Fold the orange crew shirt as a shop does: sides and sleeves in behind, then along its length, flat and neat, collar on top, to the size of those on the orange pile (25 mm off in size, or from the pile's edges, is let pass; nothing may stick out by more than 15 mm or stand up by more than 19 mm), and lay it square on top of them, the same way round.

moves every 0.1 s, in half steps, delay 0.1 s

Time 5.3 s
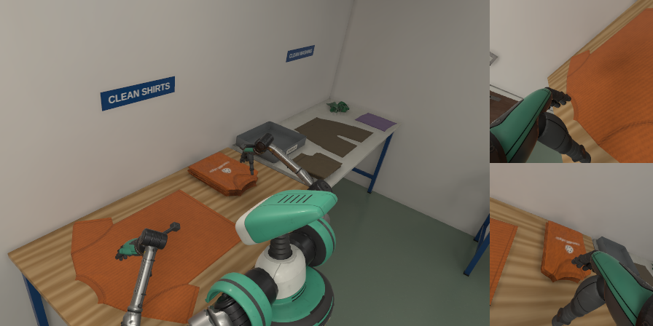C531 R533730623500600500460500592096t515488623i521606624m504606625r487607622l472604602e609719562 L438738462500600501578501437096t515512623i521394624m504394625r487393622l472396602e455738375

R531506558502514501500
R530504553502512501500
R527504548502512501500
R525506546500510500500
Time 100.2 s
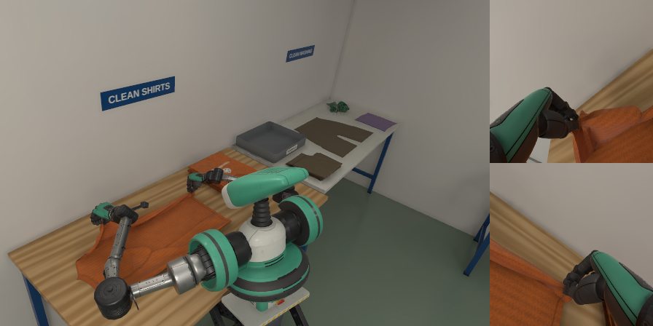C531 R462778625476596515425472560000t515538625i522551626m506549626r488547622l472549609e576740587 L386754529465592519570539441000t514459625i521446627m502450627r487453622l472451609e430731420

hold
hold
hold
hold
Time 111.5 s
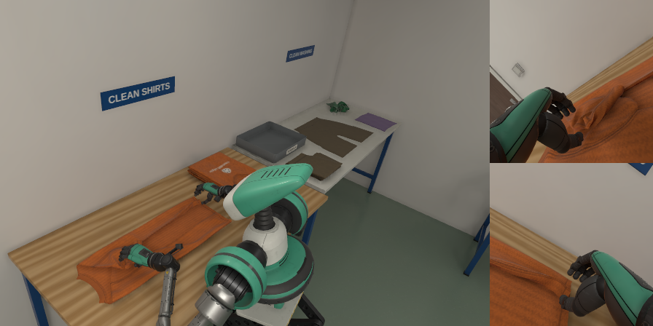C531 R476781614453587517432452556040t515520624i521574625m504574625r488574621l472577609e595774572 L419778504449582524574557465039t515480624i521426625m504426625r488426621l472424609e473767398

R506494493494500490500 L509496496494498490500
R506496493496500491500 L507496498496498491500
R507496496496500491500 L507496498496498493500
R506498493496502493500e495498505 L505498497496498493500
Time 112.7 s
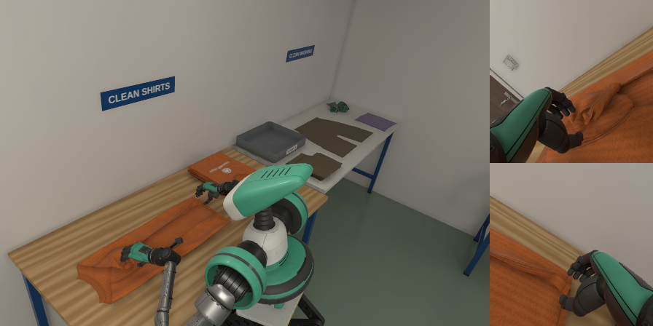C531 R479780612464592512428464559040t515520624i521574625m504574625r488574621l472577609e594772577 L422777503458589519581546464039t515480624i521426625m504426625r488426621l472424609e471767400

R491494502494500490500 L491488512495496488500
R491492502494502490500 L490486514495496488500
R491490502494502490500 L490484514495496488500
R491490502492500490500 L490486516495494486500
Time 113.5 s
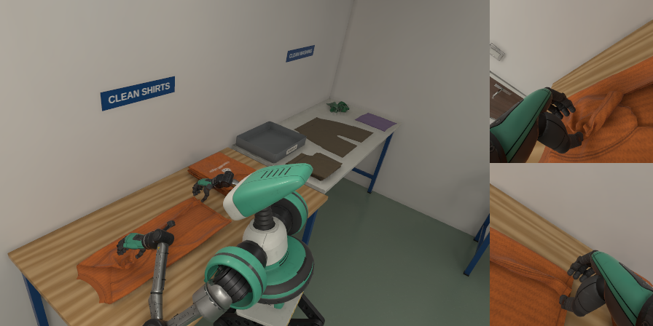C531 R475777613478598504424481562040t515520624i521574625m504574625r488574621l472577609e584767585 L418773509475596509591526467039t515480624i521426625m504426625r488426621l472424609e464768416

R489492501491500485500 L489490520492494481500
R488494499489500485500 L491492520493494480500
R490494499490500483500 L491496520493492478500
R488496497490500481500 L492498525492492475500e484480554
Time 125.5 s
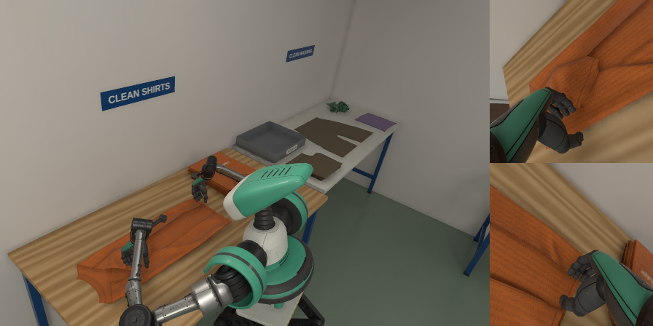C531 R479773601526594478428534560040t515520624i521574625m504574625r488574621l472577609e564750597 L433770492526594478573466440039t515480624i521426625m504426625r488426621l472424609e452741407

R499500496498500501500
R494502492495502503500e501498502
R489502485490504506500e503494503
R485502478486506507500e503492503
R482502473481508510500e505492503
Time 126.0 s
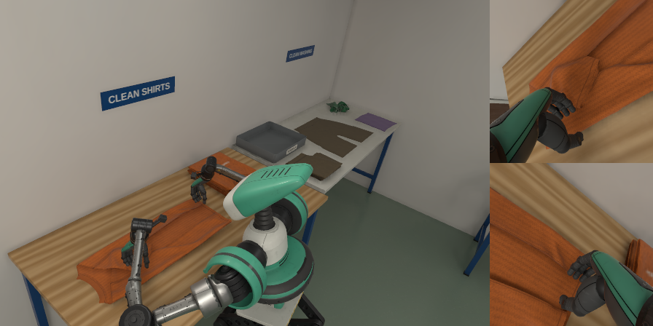C531 R478773599523593473428535560040t515520624i521574625m504574625r488574621l472577609e564749598 L433770493526594478573466440039t515480624i521426625m504426625r488426621l472424609e452742407

R480502466476510512500e507492504
R478500459470514513500e509490504
R473496454464518513500e509488506
R472496449458522512500e509486506
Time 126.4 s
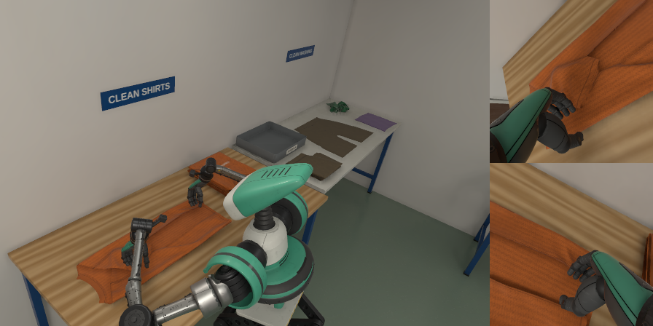C531 R473774591514588455430541558040t515520624i521574625m504574625r488574621l472577609e565747598 L433770493526594478573466440039t515480624i521426625m504426625r488426621l472424609e452741407

R472492447452526510500e511486507
R470482447446532511500e515482506
R470476447440536507500e515484506
R469468453433542505500e517482506
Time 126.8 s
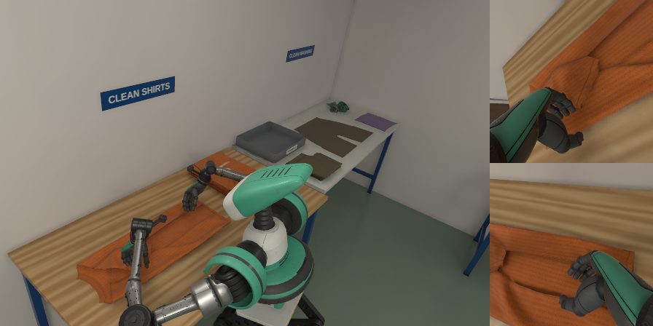C531 R466771579497568427438556555040t515520624i521574625m504574625r488574621l472577609e567745600 L433770493526594478573466440039t515480624i521426625m504426625r488426621l472424609e452741407

R467462460425548501500e517482506
R463454474419554495500e519480505
R463450490411558491500e519478505
R462446513407564486500e521478506
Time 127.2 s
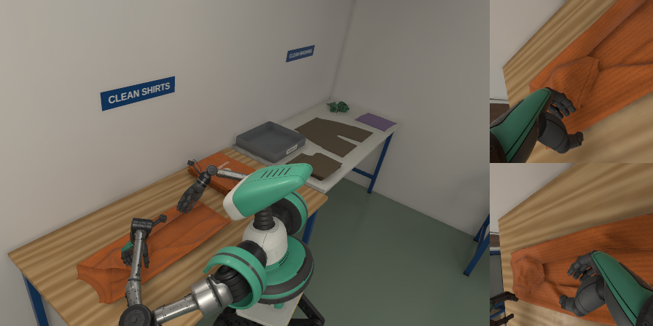C531 R458761570468524408455581537040t515520624i521574625m504574625r488574621l472577609e570741601 L433770493526594478573466440039t515480624i521426625m504426625r488426621l472424609e452741407

R462448536401568483500e524478504
R459448555397570482500e524478504
R461450572396570486500e522480502
R461452587399570492500e518484503
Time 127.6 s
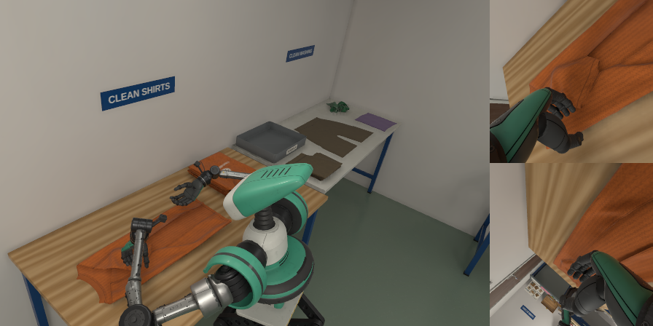C531 R448749579428474436474596491040t515520624i521574625m504574625r488574621l472577609e574736602 L433770493526594478573466440039t515480624i521426625m504426625r488426621l472424609e452741407

R465454596405572498500e514484502
R470468602411572500500e508486502
R481484607416574497500e506488502
R497514609418574491500
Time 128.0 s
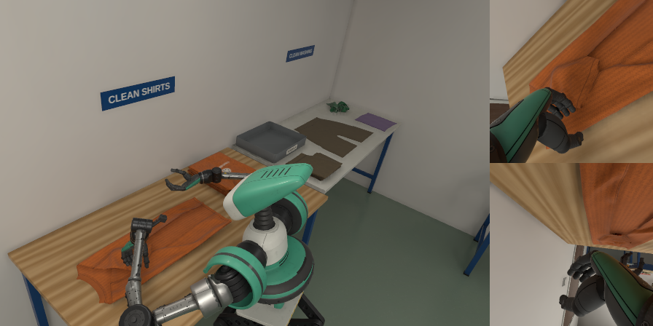C531 R440740601411455503460576448040t515520624i521574625m504574625r488574621l472577609e577733602 L433770493526594478573466440039t515480624i521426625m504426625r488426621l472424609e452741407

R515546603420576483500e504490501
R534576593422574476500e502488501
R553602576424572466500
R570614555428572461500
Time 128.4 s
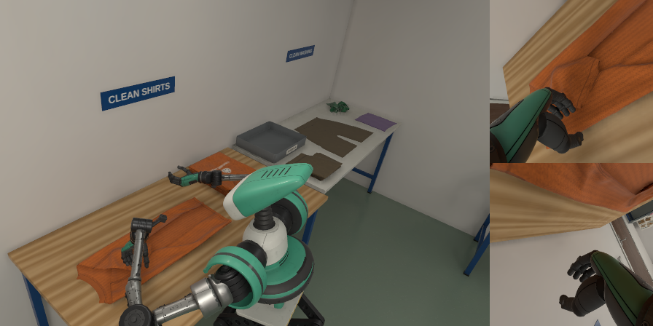C531 R445752624426487566438551440040t515520624i521574625m504574625r488574621l472577609e577731603 L433770493526594478573466440039t515480624i521426625m504426625r488426621l472424609e452741407

R578608535431568457500
R568576518436564461500
R541524511444554471500e467512502
R511482505451542481500e459524500
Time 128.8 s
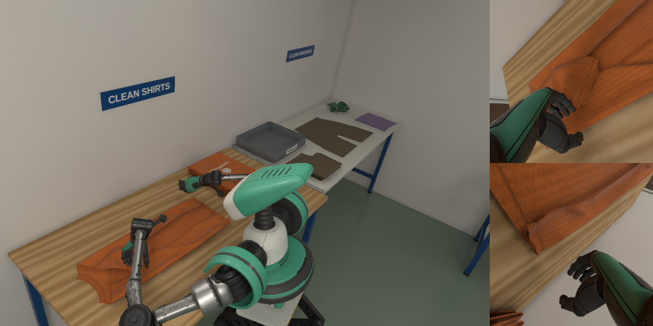C531 R461773632467539586425545451040t515520624i521574625m504574625r488574621l472577609e577730603 L433770493526594478573466440039t515480624i521426625m504426625r488426621l472424609e452741407

R498466499455530490500e457530497
R498462493454524494500e460530496
R504470486454518494500e464530495
R509474482452512494500e467530493
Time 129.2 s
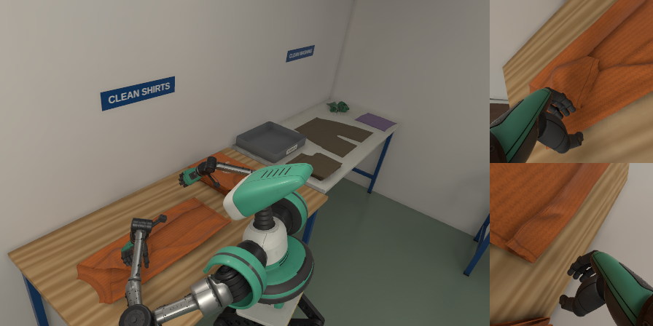C531 R462768632489567573418535455040t515520624i521574625m504574625r488574621l472577609e569735602 L433770492526594478573466440039t515480624i521426625m504426625r488426621l472424609e452741407

R512480476452508494500e471530491
R515480473453506496500e476528490
R520484472453502496500e478528490
R522486473455498497500e480528489
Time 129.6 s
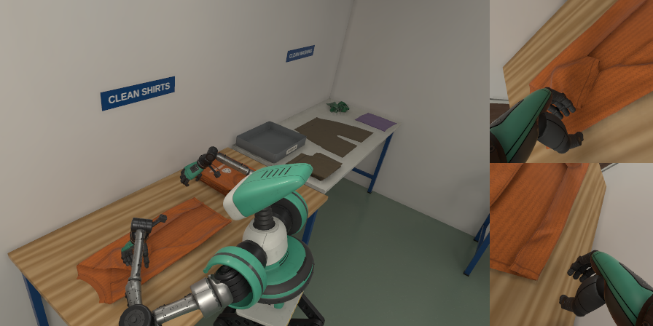C531 R465764626495588548416523450040t515520624i521574625m504574625r488574621l472577609e563741601 L433770493526594478573466440039t515480624i521426625m504426625r488426621l472424609e452741407

R521488474457496497500e482526489
R523486477461496500500e486522490
R524488479465494501500e488522491
R522488481469492500500e490520489
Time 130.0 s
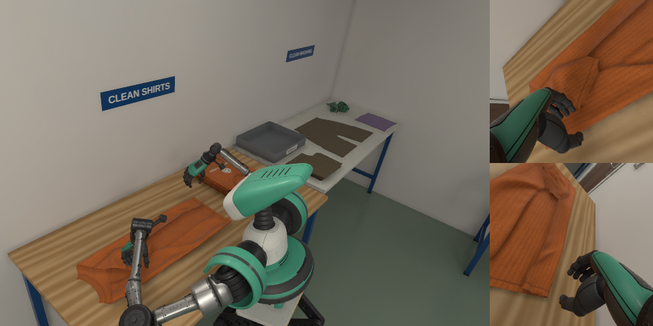C531 R469762619495598520418508443040t515520624i521574625m504574625r488574621l472577609e560746599 L433770493526594478573466440039t515480624i521426625m504426625r488426621l472424609e452741407

R521492483473492501500e490516491
R518492486477494502500e491514494
R517494490481496501500e495512495
R512494493485496500500e495510495
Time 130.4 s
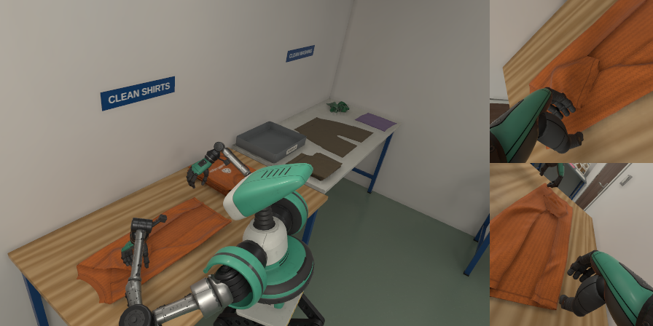C531 R473761616493600502421496439040t515520624i521574625m504574625r488574621l472577609e558750597 L433770492526594478573466440039t515480624i521426625m504426625r488426621l472424609e452741407

R510494494489496501500
R505498495494498500500
R503500497
R500500500498500499500
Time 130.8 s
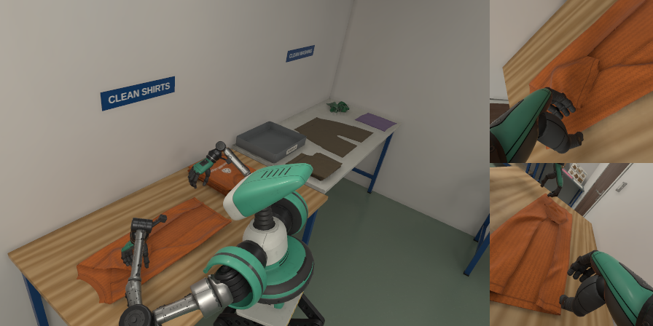C531 R475760614493600495422491438040t515520624i521574625m504574625r488574621l472577609e558751596 L433770492526594478573466440039t515480624i521426625m504426625r488426621l472424609e452741407

hold
hold
hold
R500504500500498500500t500502500r500499500l500498500 L509494513502506501500t500499500r500501500l500501500
R500510500502496499500t500507499i500497500m500498500 L519492523503512503500t500493499i500503500m500501500
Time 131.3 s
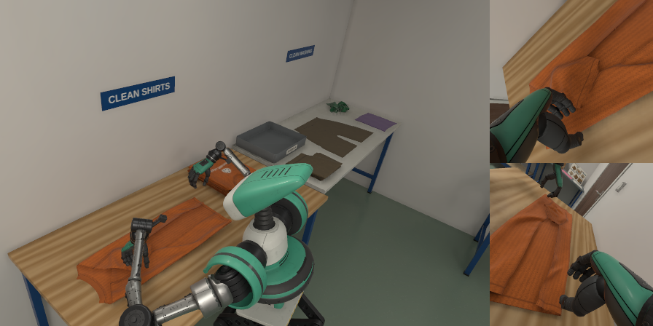C531 R475760614493600494422491438040t515520624i521574625m504574625r488574621l472577609e558751596 L433770493526594478573466440039t515480624i521426625m504426625r488426621l472424609e452741407

R498514501t500502500i500499500m500499500 L527490532503516503500t500499500i500501500
R498514501501496498500t500507499i500496500m500498500 L526490534503518503500t500495499i500502500
R498514501501496498500t499497500i501500500m500499500 L526490534503518503500t500502500i500499500m500501500
R498516501502496499500i500501500 L528490534505518505500
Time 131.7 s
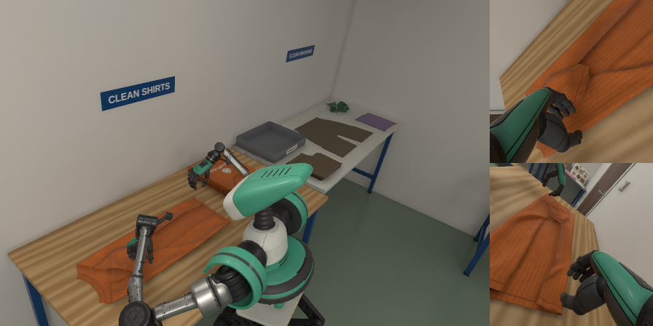C531 R475762615494600495424492436033t516524624i521572625m504573625r488573621l472575609e557751596 L437768498522595478567468433035t515477624i521428625m504426625r488427621l472425609e450742411

R498518501502496501500 L530490537505518503500
R498518501502494501500 L531490539505520503500e493498527
R495520503502494499500 L533492542505522503500i500501500
R495522503503494497500 L536492543505522503500
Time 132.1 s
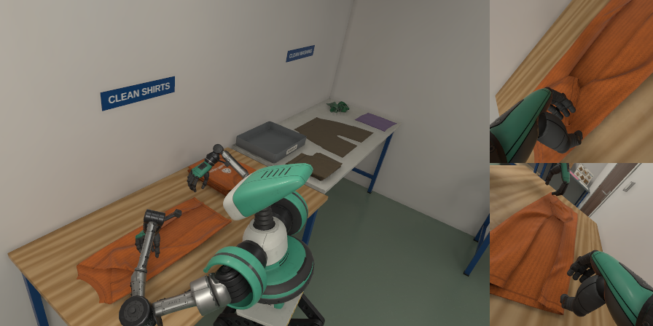C531 R474766615495600496426493433036t515521624i521573625m504572625r488573621l472575609e556752595 L443766506517596478558472424036t515478624i521427625m504427625r488427621l472425609e449743417

R495524503501494498500 L538492545505524503500
R496522501501494498500 L539492549505524503500
R496522501502494499500 L540494552508526502500
R495522503502494499500 L542494552508528502500
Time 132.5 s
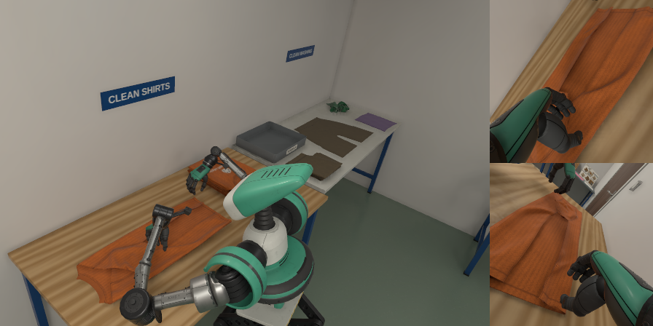C531 R473771616497600496429495430036t515521624i521573625m504572625r488573621l472575609e555752595 L450765515510597479545476414036t515478624i521428625m504427625r488427621l472425609e448743424

R495522503502494499500 L544494555508528502500
R495522503502494499500 L545494557508528502500
R498522501502494499500 L547498558508530502500
R498520501502496499500 L548498560508530502500
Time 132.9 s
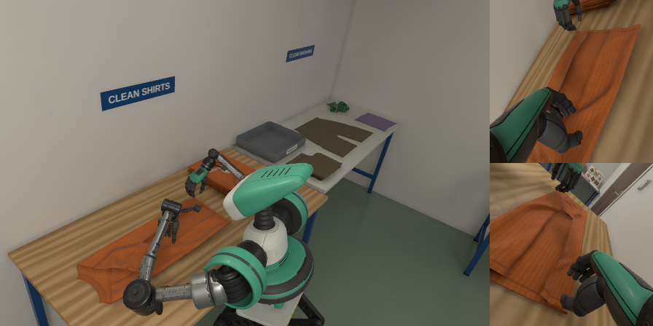C531 R472775616498600498432497427036t515521624i521573625m504572625r488573621l472575609e553752594 L458764526505598482528481406036t515478624i521428625m504427625r488427621l472425609e448744434

R498518501502496499500 L550498561508532500500e503498550
R498518501501496498500 L550498563508532500500
R498516501501496498500 L550502563510532501500
R496514501502496499500 L550504563510532501500
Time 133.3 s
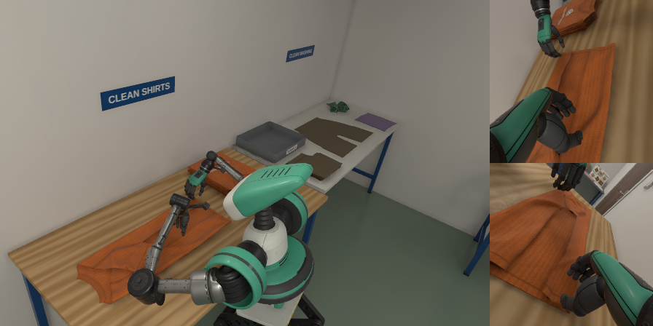C531 R472780616499600499434499425036t515521624i521573625m504572625r488573621l472575609e552753594 L468764539501599486506486401036t515478624i521428625m504427625r488427621l472425609e449744445

R498512501502496501500 L550506563511534499500
R498512501500496500500 L548506562509534498500
R499508502500498500500 L548510562509532498500
R498502499 L547510560509530498500
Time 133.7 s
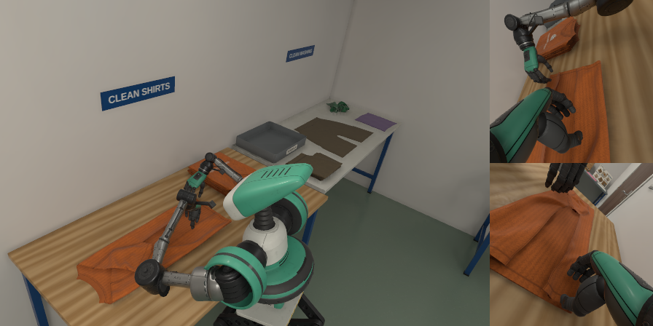C531 R471783617500600500436500423036t515521624i521573625m504572625r488573621l472575609e550753594 L478765552499600492483492402036t515478624i521428625m504427625r488427621l472425609e452745456

L545512557509530498500
R501498498 L544514555507528498500
L540514552505526497500
L539514549505522497500
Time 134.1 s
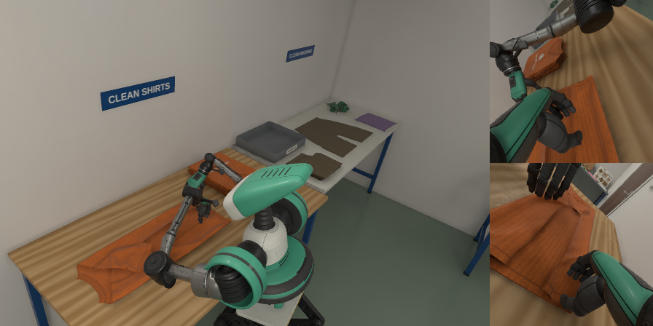C531 R471783617500600500437500423036t515521624i521573625m504572625r488573621l472575609e550753593 L487767564499600497462497408036t515478624i521428625m504427625r488427621l472425609e457746466

L537514547504520499500e519486538
L536516543504518499500e514474535
L531514539504516499500e512468532
L529514539502512499500e517470531
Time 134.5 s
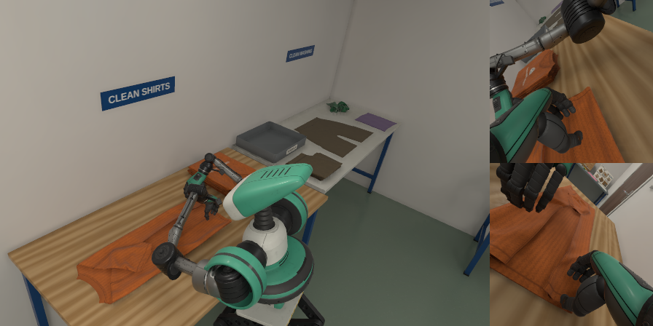C531 R471783617500600500437500423036t515521624i521573625m504572625r488573621l472575609e550753593 L495771574499600499448499414036t515478624i521428625m504427625r488427621l472425609e461744475

L528518536502510499500e519474532
L526524534502510501500e519478530
L525530531502508501500e520482528
L524534529500508500500e522486528
